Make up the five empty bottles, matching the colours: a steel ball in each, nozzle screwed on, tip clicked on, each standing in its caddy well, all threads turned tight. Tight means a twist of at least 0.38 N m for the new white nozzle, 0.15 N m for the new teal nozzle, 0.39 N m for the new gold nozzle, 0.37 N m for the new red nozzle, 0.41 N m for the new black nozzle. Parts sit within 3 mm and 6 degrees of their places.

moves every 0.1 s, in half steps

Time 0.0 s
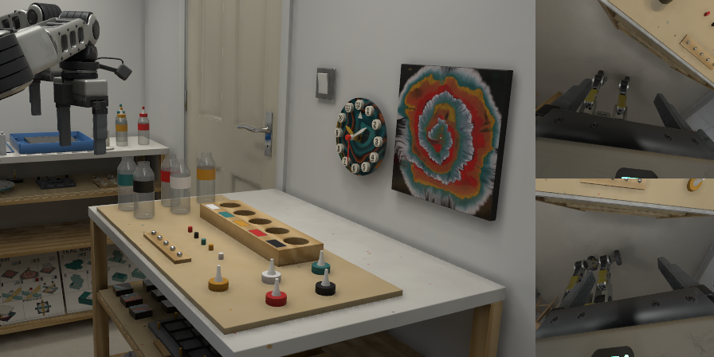C512 R414548530500600500574499433110e406507460 L377541594500600500574500433110e315501629

hold
B500500497
B500500491
B500500481
B500500471
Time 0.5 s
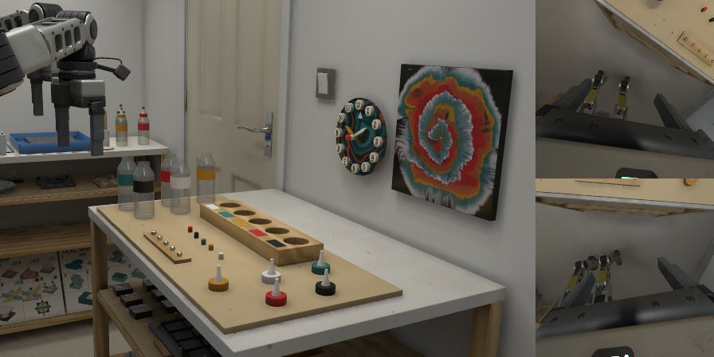C512 R414548526500600499572499430110e404507457 L379541591500600500571500430110e318501629

L501500498 B500500462
R499500497 B500500454
L501500498 B500500446
B500500439
B500500433
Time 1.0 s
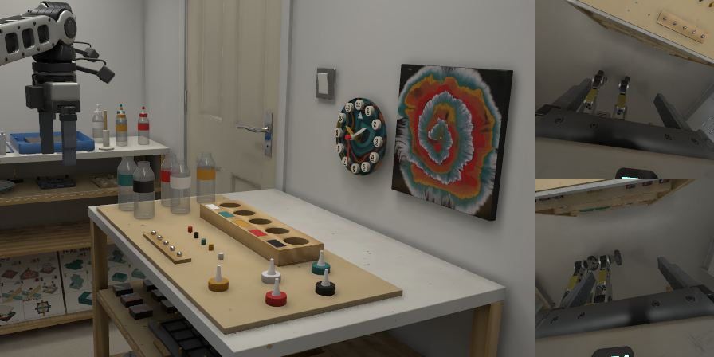C512 R411548503500600500556500417110e389508439 L389541574500600500556500417110e335501623

B500500428
R501500498 B500500424
B500500421
B500500419
B500500418
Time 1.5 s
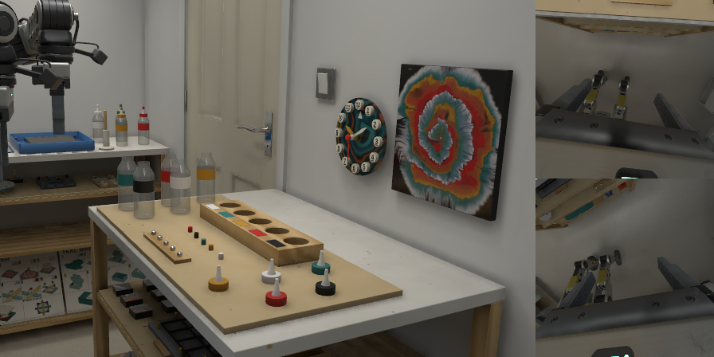C512 R398548471500600500530500405110e359508416 L398541545500600500530500404110e360501609

B500500419
B500500421
B500500424
B500500428
B500500433
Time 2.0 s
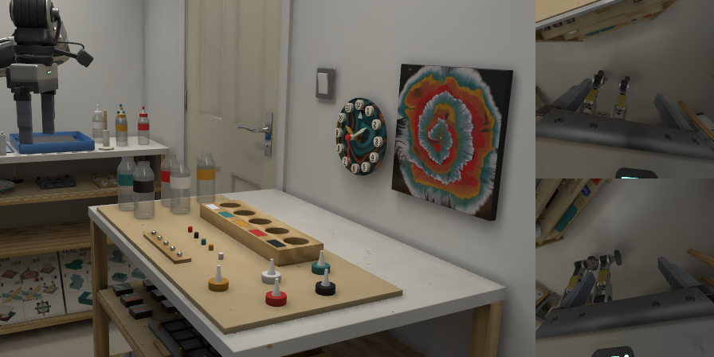C512 R376548445500600500502500400110e323508404 L398541516500600500501500400110e380501587

R499500502 B500500439
B500500446
B500500454
B500500462
R502500501 B500500471
